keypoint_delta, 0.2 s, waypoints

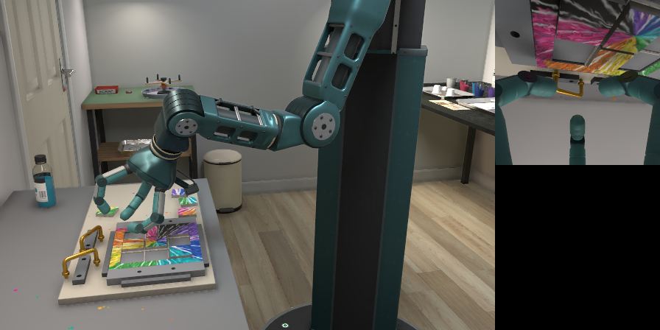R -242 379 807, -56 78 -28, 2 -33 -94, 50, tips 0 -34 138, 30 17 139, -28 16 138. Base. Camera 1150, 0 32 95, 100 1 0

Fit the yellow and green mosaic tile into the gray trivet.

R473497544511506467540498465t500500501i500500500m500500500 B500500500
